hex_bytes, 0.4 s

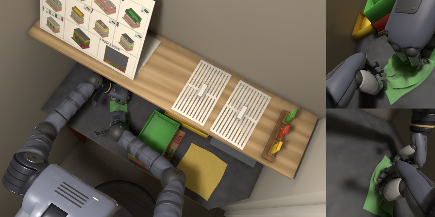R -195 1380 425, 0 100 0, -20 0 98, 0, tips 17 43 122, 20 59 124, 3 50 124, -13 53 122, -29 54 110. L -174 1380 540, 0 100 0, -99 0 10, 2, tips 16 -34 123, 21 -52 125, 4 -51 125, -13 -52 122, -29 -54 110. Base. Camera 2115, 2 94 35, 100 -3 0

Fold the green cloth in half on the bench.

8177BD7FC8008008007737F272080A8008C980781B9067EC80F88E7E68188A87F27F384A7FC8007FC80F7F57F987580A7FD7097E18077207EC8057767F58127697EE800800800
